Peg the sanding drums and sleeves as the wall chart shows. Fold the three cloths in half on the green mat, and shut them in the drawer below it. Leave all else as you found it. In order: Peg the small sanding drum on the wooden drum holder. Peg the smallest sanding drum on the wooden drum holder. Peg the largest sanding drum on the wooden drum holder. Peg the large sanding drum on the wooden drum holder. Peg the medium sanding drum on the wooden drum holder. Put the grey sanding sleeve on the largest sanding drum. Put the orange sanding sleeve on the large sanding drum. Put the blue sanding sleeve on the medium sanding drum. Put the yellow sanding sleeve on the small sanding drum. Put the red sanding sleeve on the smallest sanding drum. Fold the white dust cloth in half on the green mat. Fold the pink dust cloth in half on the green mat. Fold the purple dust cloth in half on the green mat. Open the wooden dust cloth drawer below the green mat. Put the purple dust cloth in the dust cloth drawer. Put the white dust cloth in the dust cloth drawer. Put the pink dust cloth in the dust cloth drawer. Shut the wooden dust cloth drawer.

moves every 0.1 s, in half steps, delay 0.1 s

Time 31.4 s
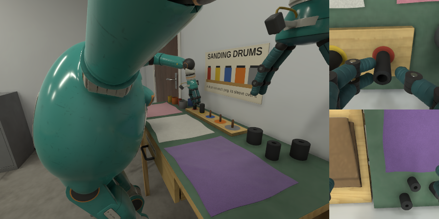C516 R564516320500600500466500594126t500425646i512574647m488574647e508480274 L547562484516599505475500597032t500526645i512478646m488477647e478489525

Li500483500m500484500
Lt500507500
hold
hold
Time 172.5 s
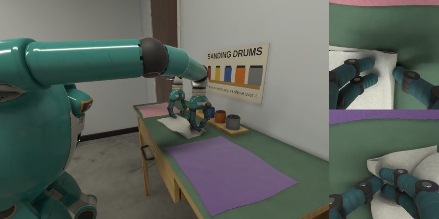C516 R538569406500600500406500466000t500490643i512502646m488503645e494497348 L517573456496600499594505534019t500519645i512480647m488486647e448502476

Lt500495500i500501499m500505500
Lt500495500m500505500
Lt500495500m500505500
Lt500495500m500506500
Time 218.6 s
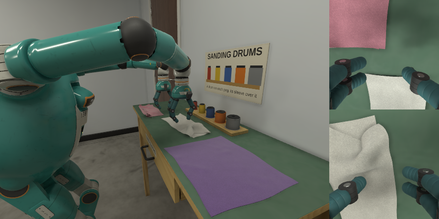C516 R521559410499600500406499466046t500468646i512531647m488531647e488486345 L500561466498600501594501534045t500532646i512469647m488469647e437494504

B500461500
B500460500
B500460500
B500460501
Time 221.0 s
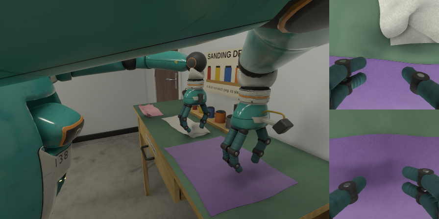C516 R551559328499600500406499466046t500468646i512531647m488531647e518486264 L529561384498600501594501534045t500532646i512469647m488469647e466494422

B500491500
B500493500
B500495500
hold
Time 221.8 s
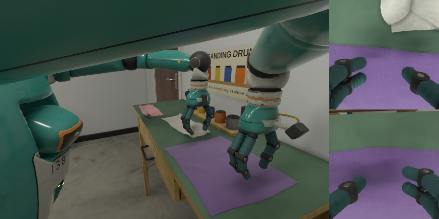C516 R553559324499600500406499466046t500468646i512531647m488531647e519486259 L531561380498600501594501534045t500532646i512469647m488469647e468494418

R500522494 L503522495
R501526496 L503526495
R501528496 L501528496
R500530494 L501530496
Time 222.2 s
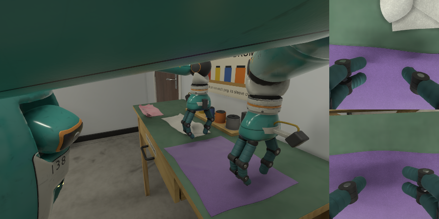C516 R553563323499600500406499466046t500468646i512531647m488531647e520488259 L531565379498600501594501534045t500532646i512469647m488469647e468496417

R500526494 L501526496
R501522496 L501522498
R499516498 L501514498
R499512498 L501510498
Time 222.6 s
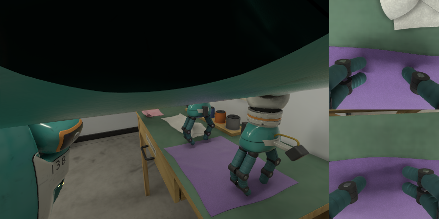C516 R553569322499600500406499466046t500468646i512531647m488531647e520491258 L531570378498600501594501534045t500532646i512469647m488469647e469499416

R499506498 L502508499
R500506500 L500508500
R500508500 L500508500
R500508500 L500506500
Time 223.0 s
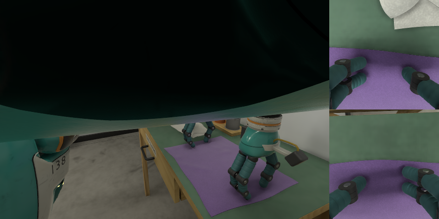C516 R553571322499600500406499466046t500468646i512531647m488531647e520492258 L532572378498600501594501534045t500532646i512469647m488469647e469500416

L500504500
hold
hold
Rt500505500i500495500m500495500 Lt500495500i500505500m500505500
hold
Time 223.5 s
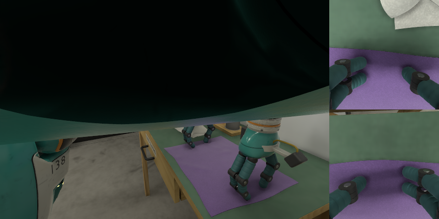C516 R553571322500600500406500466046t500468645i512531646m488531647e520493258 L531573378498600501594501534045t500532646i512470646m488469647e469500415

Lt500495500
Rt500501500i500495500m500495500 L502504501500500500500t500495500i500505500m500505500
Ri500495500m500495500 Lt500495500i500505500m500505500
Rm500495500 Lt500495500i500505500m500505500
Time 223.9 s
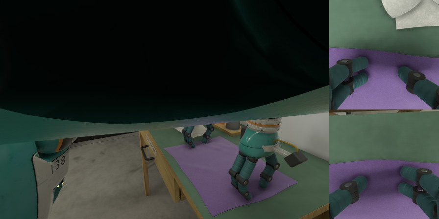C516 R553571322500600500406500466041t500469646i512529647m488525647e520493258 L531573378498600501594502534037t500526646i512472647m488472647e469500415

Ri500494500m500495500 Lt500494500i500506500m500506500
Rt500501500m500495500 Lt500494500
Rm500495500 Lt500494500i500506500m500506500
Ri500499499m500495500 Lt500494499i500507499m500507499
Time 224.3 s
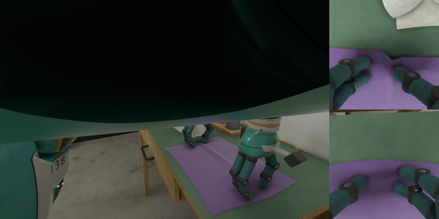C516 R553571322500600500406500466038t500468646i512528647m488519647e520493258 L531573378497600501594502534029t500520646i512474647m488474647e469500415

Rm500495500 Lt500494499m500507499
Rm500495500 Lt500494500i500507499m500507499
Rm500495500 Lm500502499
Rm500495500 Lt500496500i500505500
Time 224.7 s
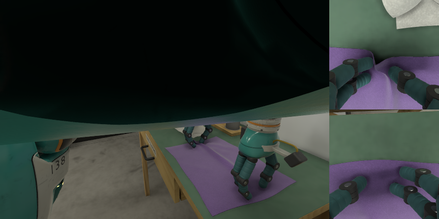C516 R553571322500600500406500466035t500469646i512528646m488514647e520493258 L531573378497600501594502534019t500513646i512479647m488475647e469500415

Rm500495500 Lt500494500i500505500
Rm500494500 Li500505500m500501500
Lt500494500i500506500
Rt500504499i500498500m500497498 Lt500500499i500506500
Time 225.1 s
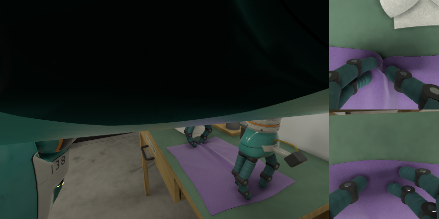C516 R553571322500600500406500466034t500468646i512527646m488511648e520492258 L532573378498600501594501534014t500510646i512483647m488476647e469500415

Rt500508498i500495499m500494497 Lt500500499i500506500
Rt500510498i500493499m500492497 Li500507500
Rt500509498 Li500504499
Rt500508498i500495499 Lt500495498i500504498m500503499
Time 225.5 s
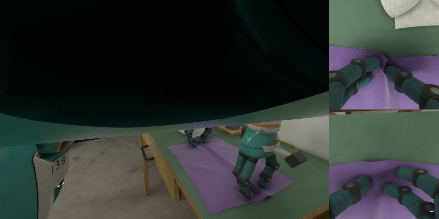C516 R553571322500600500406500466022t500474645i512523646m488505645e520493258 L531573378498600501594502534012t500511646i512487648m488477647e469500415

Rt500506499i500495499m500497499 Lt500492497i500506497m500506498
Rm500497499 Lt500490496i500507497m500507498
Rt500503500i500495500
Rt500503500i500495500m500497500 Li500507498
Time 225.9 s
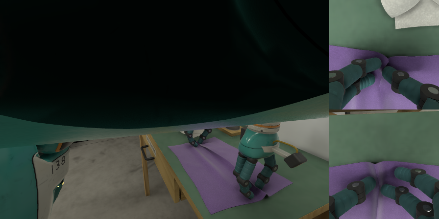C516 R553571322499600500406499466013t500481643i512520645m488502644e520493258 L531573378498600501594502534003t500505644i512488646m488482645e469500415

Ri500496500m500497500 Lm500502500
Rt500503499i500496499m500496499
Rt500503499i500495499m500496499 Lt500495498
Rt500504499m500496499 Lm500501500
Li500508498
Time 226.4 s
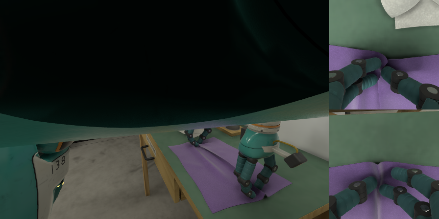C516 R553571322500600500406500466008t500483643i512516645m488500645e520493258 L531573378498600501594502534001t500505644i512488646m488484645e469500415

Ri500498500m500496499
Rt500504499m500495499 Lt500495498m500501500
hold
Ri500499500
Rt500504499i500498500m500495498 Lt500494497
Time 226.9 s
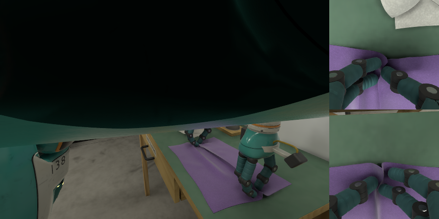C516 R553571321500600500406500466005t500484644i512512645m488499645e520493258 L531573378498600501594502534001t500504644i512488647m488485645e469500415

Li500509497
Rt500505499
Rm500495498
Ri500499500
hold
Rt500505499i500499500m500494498
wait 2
Rt500506498i500499500
hold
Ri500499500
Rt500510496i500496498m500491496 Lt500490495i500512495m500505498
R500502500t500513495i500494498m500489495 L501502502t500487494i500514495m500507498
R500500500i500494498 Lt500487493i500514494
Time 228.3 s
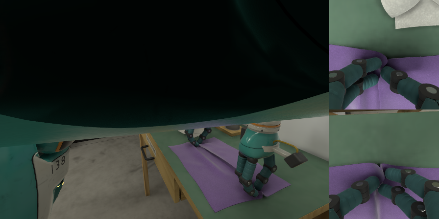C516 R553571322500600500406500466001t500486644i512508644m488499646e520493258 L531573378498600501594502534000t500504644i512488647m488486645e469500415

Rt500512495 L501500502m500506498
R502498499t500512495i500497499m500489494 L501498502i500515494
R502496499 L501498502
R502494499i500497499 L501496502
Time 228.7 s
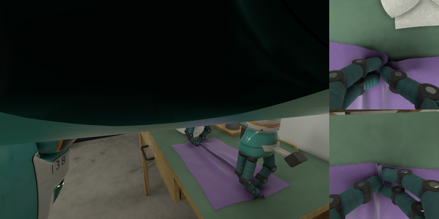C516 R553571322499600500406499466000t500488644i512505643m488499646e520492258 L531572378498600501594502534000t500503644i512489647m488487644e469500415

R500492500 L500492500
R501490502 L500490500
R502488501 L502488499
R502484501 L504484501
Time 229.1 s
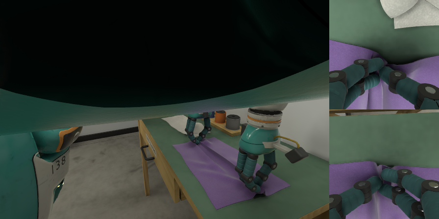C516 R553569322500600500406499466000t500488644i512505643m488499646e520492258 L531571378498600501594502534000t500502643i512491646m488487644e469499416

R502480501 L504480501
R505478503 L504478501
R507478502 L504478501
R505484503 L504484501
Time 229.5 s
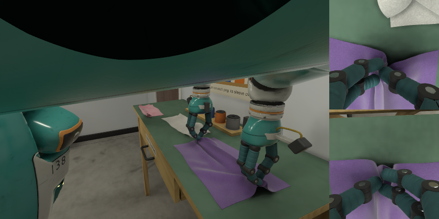C516 R554564322500600500406500466000t500488644i512504643m488499646e520490258 L533566378498600501594501534000t500502643i512491646m488487644e469497415

L502492501
hold
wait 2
R500496500 L502496499
R502490501 L504490501
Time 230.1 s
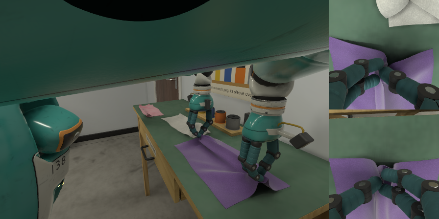C516 R554562322500600500406500466000t500488644i512504643m488499646e520489259 L533564378498600501594502534000t500502643i512491646m488487644e469496415

R504482501 L504482501
R505476503 L505476503
R507468502 L509470504
R507462504 L512464505499500498500
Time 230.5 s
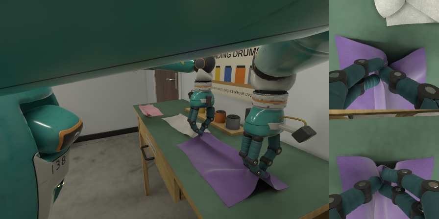C516 R555559323499600500406499466000t500488644i512504643m488499646e520487259 L534561378498600501594501534000t500502643i512491646m488487644e470494414

R509456504 L514456505
R512454505 L514452507498500499500
R514454507 L519454507
R519456507 L521456509
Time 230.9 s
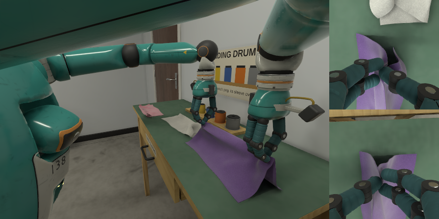C516 R557549324499600500406500466000t500489644i512504643m488499646e519484260 L537551380499600500594501534000t500502643i512491646m488487644e470490413

R525458510499502498500 L527460509
R532464512 L534464512
R534474512 L537474513
R535480513 L535480513
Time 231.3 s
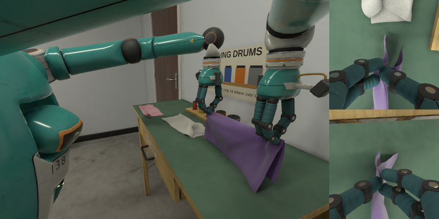C516 R562540326500600500406500466000t500489644i512504643m488499646e519481266 L543542382499600500594501534000t500502643i512491646m488487644e473487407

R530484511 L530484511
R523488508 L523488508501500498500
R516492506 L516492506
R512494505 L512494505
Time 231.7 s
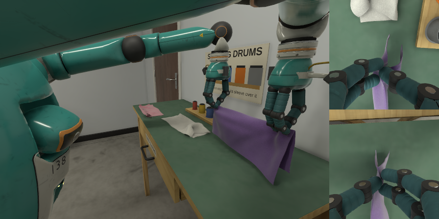C516 R569537328500600500406500466000t500489644i512504643m488499646e518481273 L550539384500600500594501534000t500502643i512491646m488487644e476486397

R507496502 L507498502
L502500501
hold
hold
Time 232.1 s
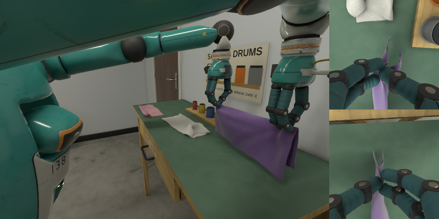C516 R570536328500600500406500466000t500489644i512504643m488499646e518482276 L551538385500600500594500534000t500502643i512491646m488487644e477486393

hold
hold
hold
hold
